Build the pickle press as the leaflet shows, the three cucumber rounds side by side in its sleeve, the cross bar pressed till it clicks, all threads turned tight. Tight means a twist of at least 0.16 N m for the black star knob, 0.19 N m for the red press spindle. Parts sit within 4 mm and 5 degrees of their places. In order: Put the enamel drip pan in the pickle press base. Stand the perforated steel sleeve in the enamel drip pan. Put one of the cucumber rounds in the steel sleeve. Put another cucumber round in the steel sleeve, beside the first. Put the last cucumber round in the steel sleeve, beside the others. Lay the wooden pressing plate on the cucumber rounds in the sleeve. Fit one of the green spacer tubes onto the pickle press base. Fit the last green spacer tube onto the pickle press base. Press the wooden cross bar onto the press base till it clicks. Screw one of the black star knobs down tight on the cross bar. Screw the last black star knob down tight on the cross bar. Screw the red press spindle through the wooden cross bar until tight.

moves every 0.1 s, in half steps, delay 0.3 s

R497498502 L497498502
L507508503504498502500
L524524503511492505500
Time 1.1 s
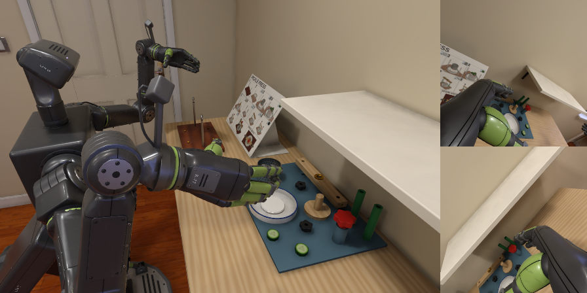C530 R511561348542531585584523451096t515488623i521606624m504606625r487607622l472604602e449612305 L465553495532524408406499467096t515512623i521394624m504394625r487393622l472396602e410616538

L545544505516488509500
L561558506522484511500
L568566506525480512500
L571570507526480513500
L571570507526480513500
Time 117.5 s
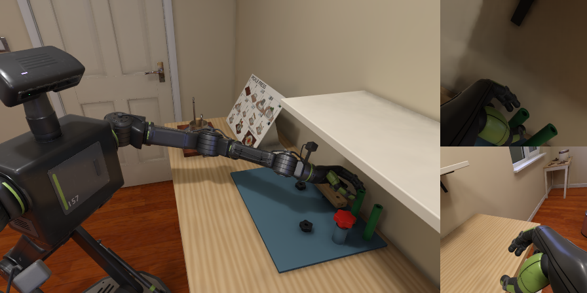C530 R478609283568564535545500411042t515518624i523575625m506576625r490540566l478539559e359594272 L601627403565538434429500430030t515475625i524431626m506430625r490459566l478461559e490617462

R530524421499522498500 Lt500495500i500507500m500505500
R525520434499518498500 Lt500500499i500501499m500505500
R517514454500514500500 Lt500496499i499504499m500501500
R507504478 Lt501490497i499505498m500502499r500500499l501500499
L498494504t501485496i499507498m500503498r500500497l501500497
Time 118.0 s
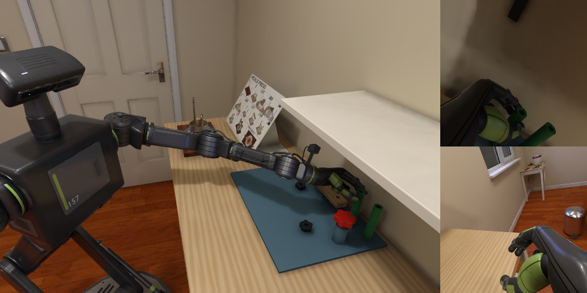C530 R487617259574564520526500403042t515518624i523575625m506576625r490540566l478539559e368596271 L602627402565538434429500430018t515470625i525438627m506437626r490459566l478461559e490617459

R498496501 L498476504i499507498m500505498
L496454501i498508498r500500497
L474448494r500500497l501499498
L448456488m499505498l501499498e498492536
L421466482e493500546
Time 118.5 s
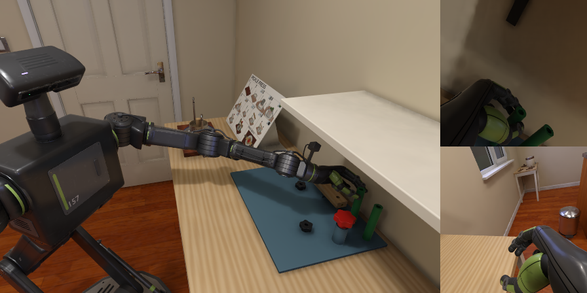C530 R489619254575564517522501402042t515518624i523575625m506576625r490540566l478539559e371597271 L602624402565538434429500430016t515469624i524439626m507437625r490460563l479461557e490616459

R498496504e503494500 L405474476500502500500t504487497r500499497l500500498e489508544
L397474474500504500500e489508540
L399470478e490504531
L401464481498506501500r500499497l500499498e492500527
L404456484498510501500e494492526
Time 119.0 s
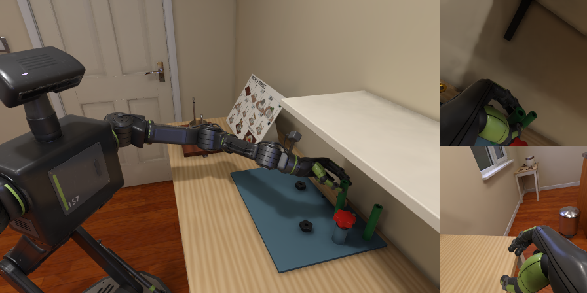C530 R489619255575564517522501402042t515518624i523575625m506576625r490540566l478539559e371596271 L583614397565538434428500430016t514469624i524439626m506437625r490459560l479460554e489615469

L405450490500512500500e495486528
L408444494500512500500e497478524
L411442494500514500500r500499499l500499499
L412438496500516500500
L412438496500516500500
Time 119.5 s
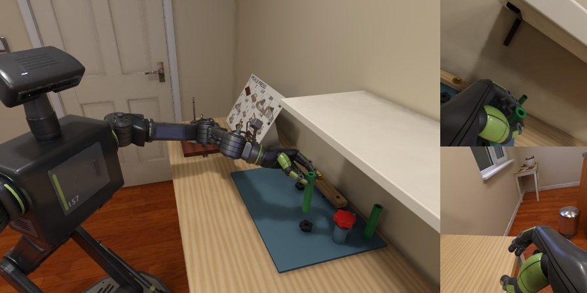C530 R489619254575564517522501402042t515518624i523575625m506576625r490540566l478539559e371596271 L557603393560537429424500435016t515469625i524439626m506437625r490458556l478459551e487614477

L414438496500514500500
L421430499498516501500e502462503
L436420506498518501500e500458514
L473414521500520500500e493458522
L510414532500520500500
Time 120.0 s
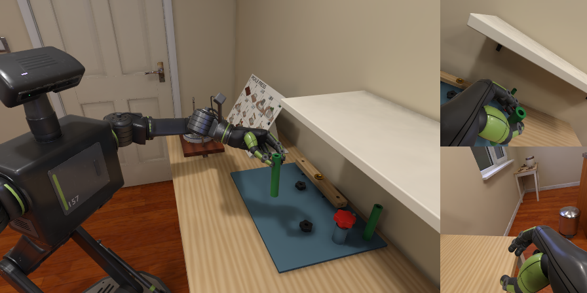C530 R489619254575564517522501402042t515518624i523575625m506576625r490540566l478539559e371596271 L533587391550538422416500446016t515469625i524439626m506437625r490457556l478458551e487608481

L529432531500514500500
L530458525500510500500
L518476515
L505490507
hold
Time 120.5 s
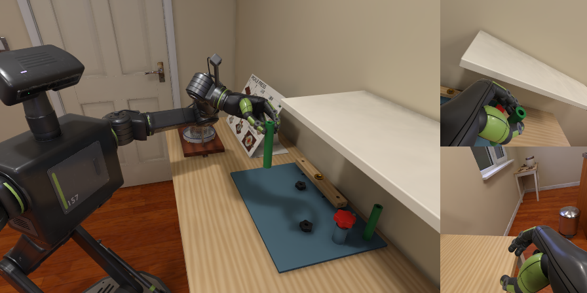C530 R489619255575564517522501402042t515518624i523575625m506576625r490540566l478539559e371595271 L530568396537538415409500460016t515469625i524439626m506437625r490457556l478458551e485598486

Lt501488496
hold
hold
L498500501
L498502501
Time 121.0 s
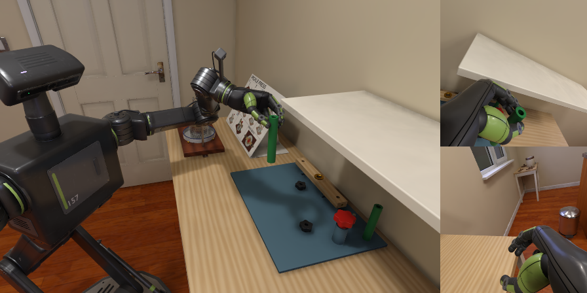C530 R489619254575564517522501402042t515518624i523575625m506576625r490540566l478539559e371595271 L532566397536538415408500461016t514469624i524439626m506437625r490457556l478458551e485597487

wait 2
L500498503
hold
B500501503
B500501510
B500502521
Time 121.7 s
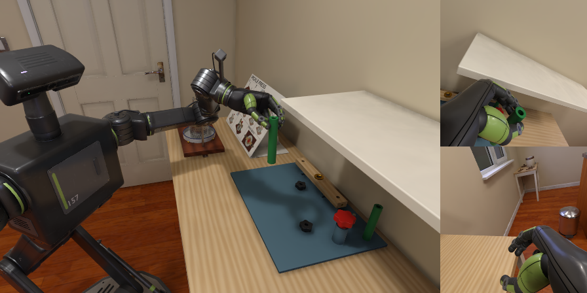C530 R489619254575564517522501402042t515518624i523575625m506576625r490540566l478539559e371595271 L532566397536538415408500461016t514469624i524439626m506437625r490457556l478458551e485598487

B499503532
B499505542
B499506550
B499506559
B499507566
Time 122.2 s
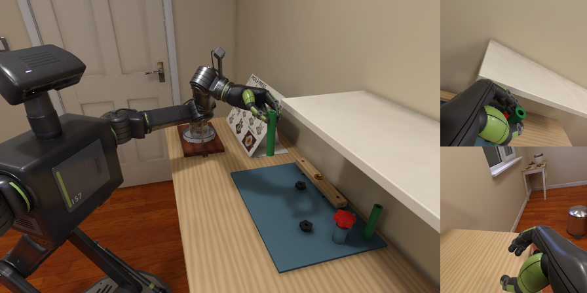C530 R500619264573564523529501404042t515518624i523575625m506576625r490540566l478539559e379595271 L533566409543538418411500454016t514469624i524439626m506437625r490457556l478458551e480598493

B499508570
B498508575
B498508577
Lt503488497m500506497 B498508578
B498508577
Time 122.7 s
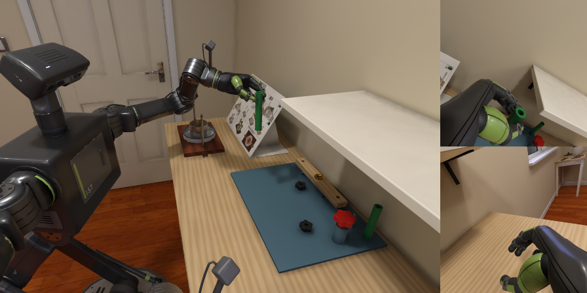C530 R532619300565564540551501414042t515518624i523575625m506576625r490540566l478539559e410595278 L528566449561538431425500434016t514469624i524439626m506437625r490457556l478458551e458598517

B499508575
B499508571
B499507565
B499506558
B499505550
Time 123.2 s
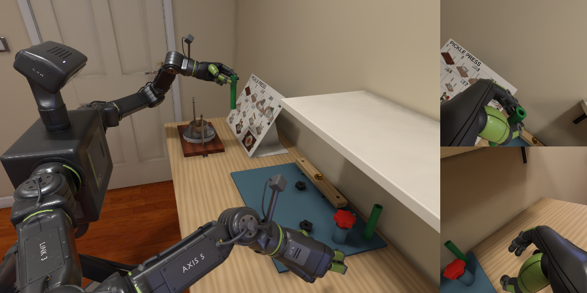C530 R556619353551564557574501433042t515518624i523575625m506576625r490540566l478539559e447595296 L509566494579538451447500415016t515469624i524439626m506438624r490457556l478458551e422598538

Lt501488497m500504498 B499504541
B499504531
B500503521
B500501510
hold
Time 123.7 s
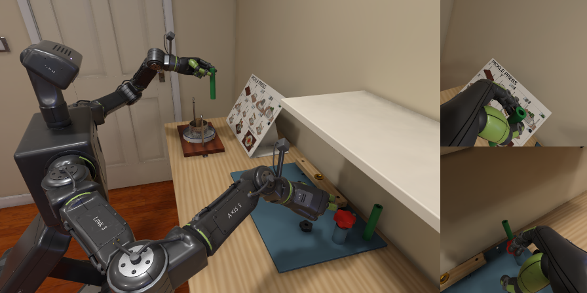C530 R564619391539564566586501449042t515518624i523575625m506576625r490540566l478539559e469595315 L489566520587538468465500406016t515469624i524439626m506437624r490457556l478458551e394598547

hold
hold
hold
hold
R516498491503504498500
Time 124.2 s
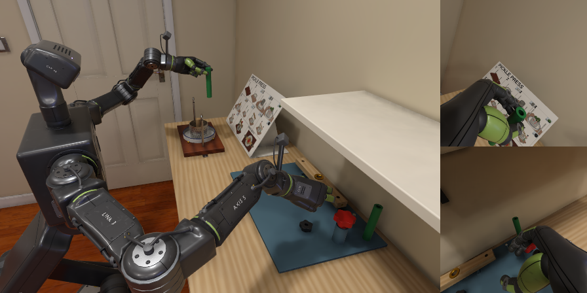C530 R564619396537564567587501451042t515518624i523575625m506576625r490540566l478539559e473595319 L487566523588538470468500405016t514469624i524439626m506437624r490457556l478458551e388598548

R538500481507510493500
R558502472512514489500
R574504466515516487500
R579506462517518486500
R580510461517520486500
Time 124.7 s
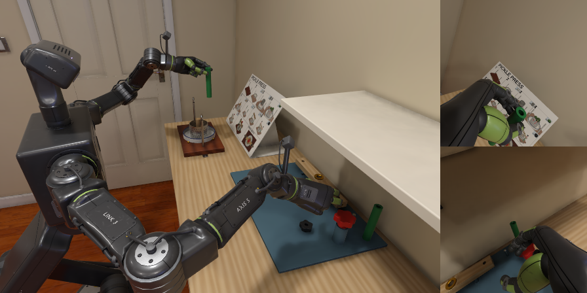C530 R570619393542561567585500447042t515518624i523575625m506576625r490540566l478539559e474596320 L486566523588538470468500405016t514469624i524439626m506437624r490457556l478458551e388598548

R579518462517520486500
R574524466515520487500
R557524473512516489500
R536518482509510491500
R518510490505506497500e511506519
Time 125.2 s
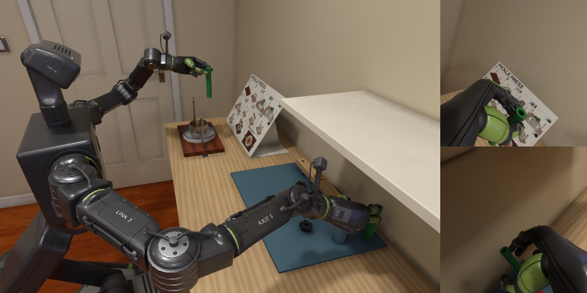C530 R593622383560544567575499434042t515518624i523575625m506576625r490540566l478539559e479601327 L487566523588538470468500405016t514469624i524439626m506437624r490457556l478458551e388598548

hold
hold
hold
R508504514t500505500i500496500m500495500
R518512529
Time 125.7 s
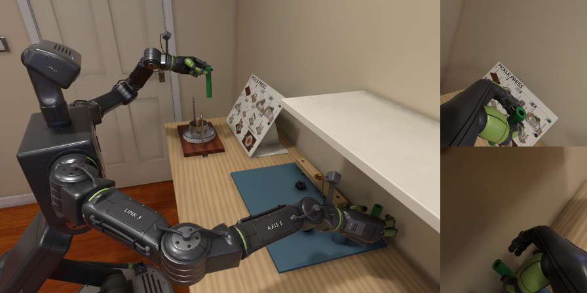C530 R601626380566537565570500429042t515518624i523575625m506576625r490540566l478539559e483605334 L487566523588538470468500405016t514469624i524439626m506437624r490457556l478458551e388598548

R520516532i500496500
R519512523t500504500i500496500m500495500
R509504513t500504500i500496500
R500498503t500504500i500496500m500495500
Rt500504500i500496500m500495500
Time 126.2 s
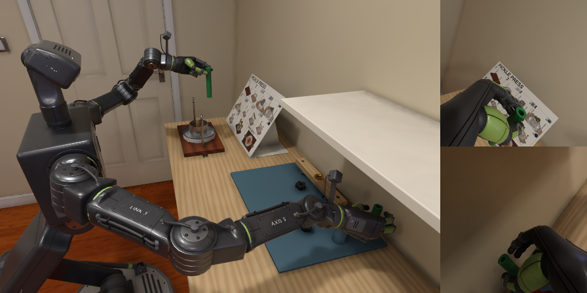C530 R605629385566538565570500429033t515523624i523570625m506571625r490540566l478539559e486607340 L487566523588538470468500405016t514469624i524439626m506437624r490457556l478458551e388598548

Rt500504500i500496500m500495500
Rt500504500i500496500m500495500 Lt503488497i499508497m500504499
R498498501t500504500i500496500m500495500
Rt500499500i500496500m500501500
Ri500495500
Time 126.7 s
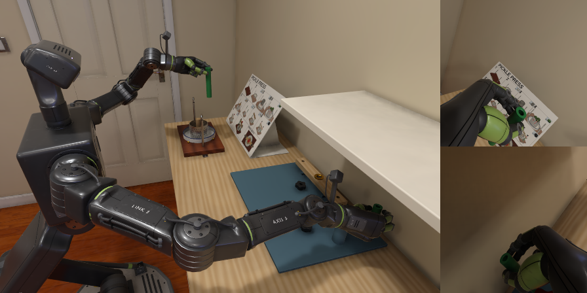C530 R606630386566538565570500429020t515529625i523564625m506563625r490540566l478539559e487607342 L486566523588538470468500405016t514469624i524440626m506437624r490457556l478458551e388598548

Rt500506499i500499500m500497499
R497494500t501512497i500499499m500494498r500500498l501500498
R497476500t501516496i499497498m500493498r500500497
R495454496t501513497i499495498l501500497
R480448482i499494498m500493497r500500497
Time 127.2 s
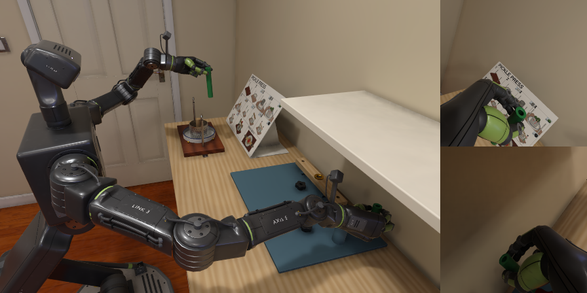C530 R606630386566538565570500429018t515528625i524561626m506562625r490540566l478539559e487607342 L487566523588538470468500405016t515469624i524440626m506437625r490457556l478458551e388598548

R463454460r500500497l501500498e476474444
R447464437l501500498
R436474425500498500500r500500497l500500498
R427476427
R420476438500496500500r500501497l500500498
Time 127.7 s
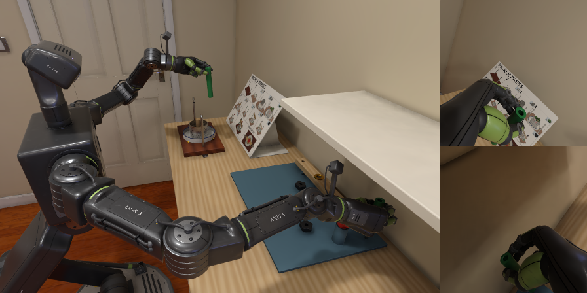C530 R601619380566538565570500429017t515530625i523562625m507562625r490540561l479539556e484603335 L487566523588538470468500405016t515469624i524440626m506437625r490457556l478458551e388598548

R412472471500492500500
R406470505500490500500
R410470539500488500500r500501498l500501499
R420474563500488500500
R425476574500486500500
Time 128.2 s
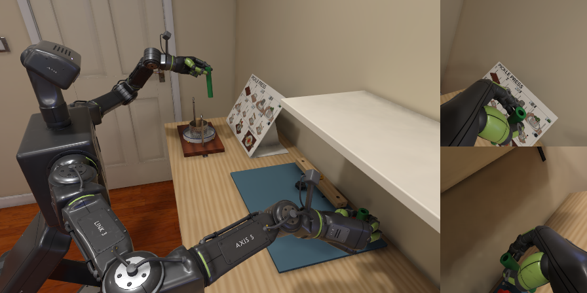C530 R579613365564538567572500431016t515530625i523562625m507562625r490541558l479539553e467599313 L487566523588538470468500405016t515469624i524440626m506437625r490457556l478458551e389598548

R428474575500486500500r499501499l500501499
R428474575500488500500
R426474576499488498500
R426474576500486500500
R428474575500486500500e513492508
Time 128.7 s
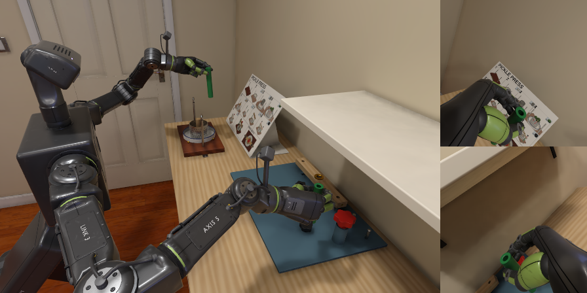C530 R558607382556538574579500439016t515530625i523562625m507562625r490542556l478541551e459598307 L487566523588538470468500405016t515469624i524440626m506437625r490457556l478458551e389598548

R432476577500488500500e523492516
R439476584500488500500e536494526 Le500498503
R454478591500488500500e549498542
R466476594500490500500e559496556
R481478599500492500500e566492571
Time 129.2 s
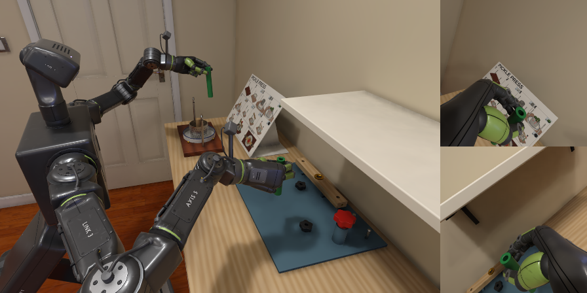C530 R538600403548537579586500448016t515530625i523562625m507562625r490542556l478541551e462596309 L487566523588538470468500405016t515469624i524440626m506437625r490457556l478458551e388597548

R493480602500492500500
R503480605500492500500
R506480603500492500500
R507480600502494499500e546488594
R506482593502496499500e536484587
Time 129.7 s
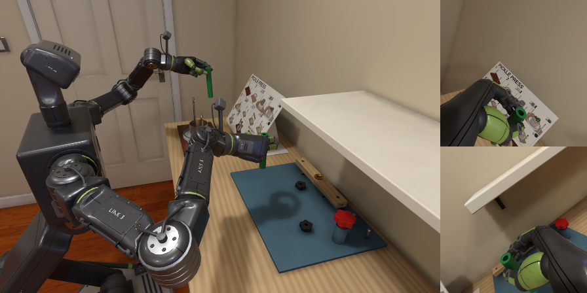C530 R532595430541538583590500456016t515530625i523562625m507562625r490542556l478541551e478595326 L487566523588538470468500405016t515469624i524440626m506437625r490457556l478458551e388597548

R504484575500496500500
R502490552500496500500
R501492526
hold
R498498497
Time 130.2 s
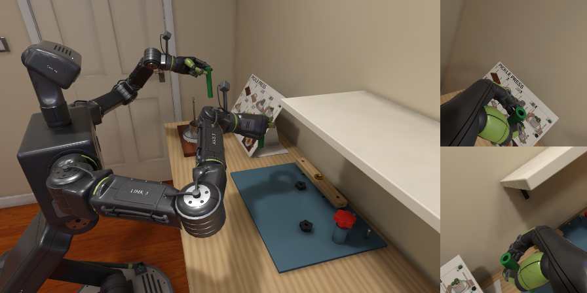C530 R534591455536538585592500461016t515530625i523562625m507562625r490542556l478541551e490592349 L486566524588538470468500405016t515469624i524440626m506437625r490457556l478458551e388598548

hold
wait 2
R500498497
R501498494
R499498496
Rt502512497i499495499r500501500l500501500
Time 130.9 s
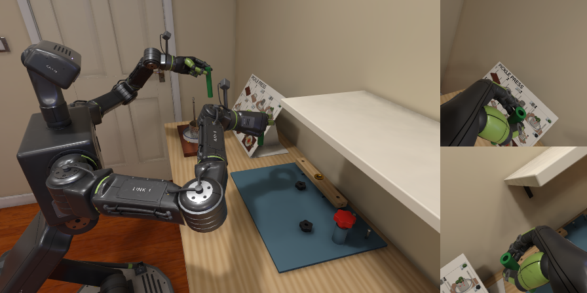C530 R534591458536538585592500461016t515530625i523562625m507562625r490542556l478541551e491592353 L486566524588538470468500405016t515469624i524440626m506437625r490457556l478458551e388597548

hold
hold
B498503500
B493513500
B486527499
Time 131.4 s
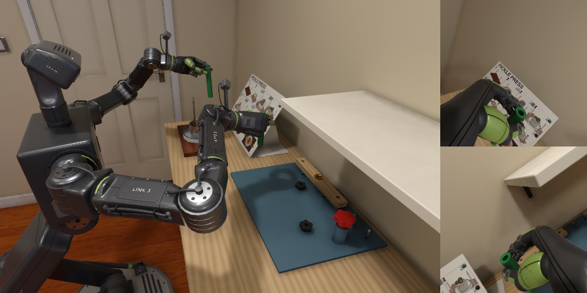C530 R535591457536538585592500461017t516530625i523562625m507562625r490543556l478542551e491592352 L486566524588538470468500405016t515469624i524440626m506437625r490457556l478458551e388597548

B479539499
B475547500
B474548500
B476545499
B481536499
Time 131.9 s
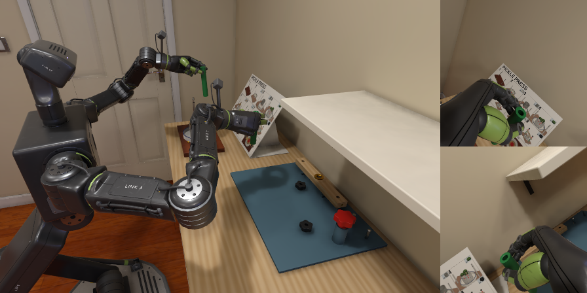C530 R526591463536537586592500461016t516531625i523562625m507562625r490543556l478542551e481592359 L478566529588538470468500405016t515469624i524440626m506437625r490457556l478458551e378598555

B487524500
B494511500
hold
hold
Rt500512496i500495498
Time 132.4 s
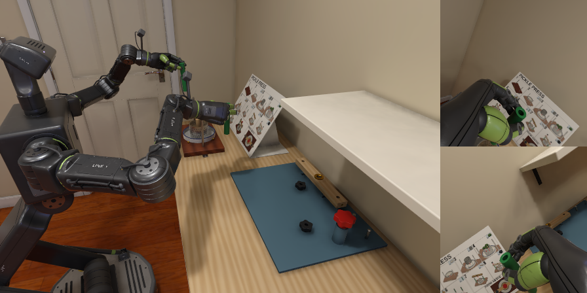C530 R504591479536538585592499461016t516531625i523562625m507562625r490543556l478542551e461592373 L456566546588537470467500405016t515469624i524440626m506437625r490457556l478458551e360597569

hold
hold
hold
hold
hold
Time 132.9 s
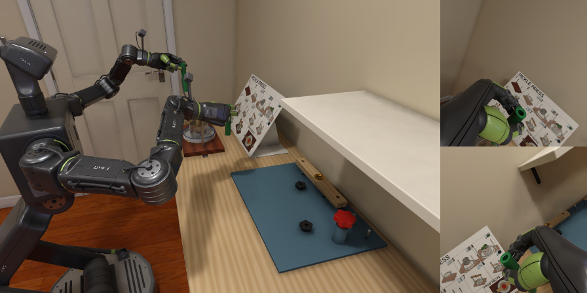C530 R506591478536538585592500461016t516531624i524562625m507562625r490543556l478542551e461592374 L458566545588538470467500405016t515469624i524440626m506437625r490457556l478458551e359597570

hold
R488492514500496500500 L503500515501506502500
R474484533500490500500 L508502536500514503500
R462476554497484500500 L513506557498520504500
R455472565497480500500e507480541 L518512571501526504500
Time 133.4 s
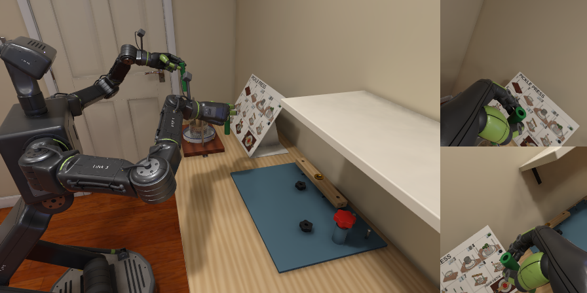C530 R505591479536538585592500461016t516531624i524562625m507562625r490543556l478542551e461592374 L457566545588538470467500405016t515469624i524440626m506437625r490457556l478458551e359597570

R450468572497478500500e506476547 L519516579501528504500
R448468573497476500500e504478548 L521522578501530504500
R448468573498476501500e502478552 L519532570501526504500
R449470570498476501500e500480556 L517540556500522503500
R450476569497478500500e499484554 L510540532501514502500
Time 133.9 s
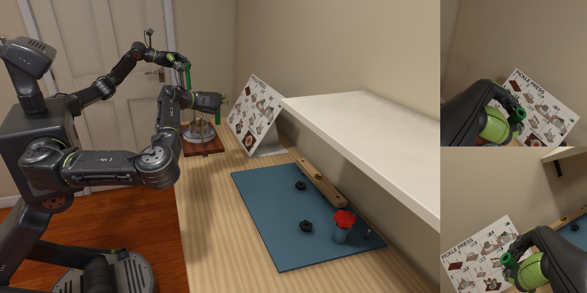C530 R495585494523539589597499475016t516531624i524562625m507562625r490543556l478542551e462588384 L461569561578541453449498414016t515469624i524440626m506437625r490457556l478458551e354600571

R455486561497480500500e497486548 L502536510
R470508538498486501500e499502530 L497518500
R485526513500494500500
R496520501
hold
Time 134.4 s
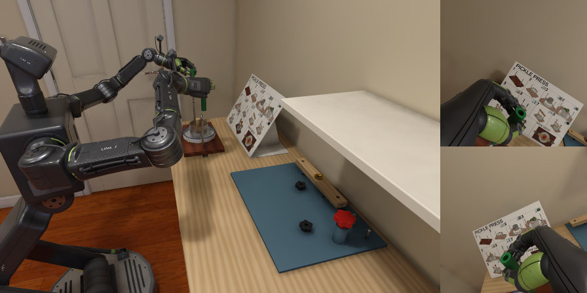C530 R481579514503542591600499497016t516531624i524562625m507562625r490543556l478542551e462583398 L465580573568543440435497424016t515469624i524440626m506437625r490457556l478458551e355604570

hold
Li499507498
hold
hold
L501496494
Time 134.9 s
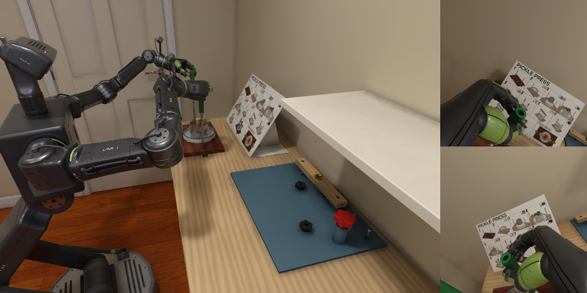C530 R479583516501542591600499499016t516531624i524562625m507562625r490543556l478542551e463585399 L465581573568544441435497424016t515469624i524440626m506437625r490457556l478458551e355604571

R500496493 L500494493
hold
hold
hold
R499498498 L499498498
